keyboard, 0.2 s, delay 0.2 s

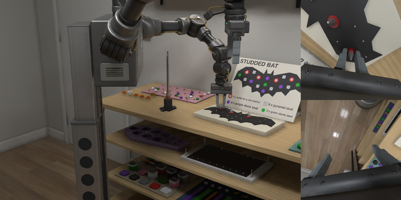R 266 229 1217, 0 100 0, 6 0 100, 110. L 368 633 1936, 0 100 0, -99 0 14, 21. Base. Camera 679, -1 29 96, 100 2 0

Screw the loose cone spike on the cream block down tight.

L> q22
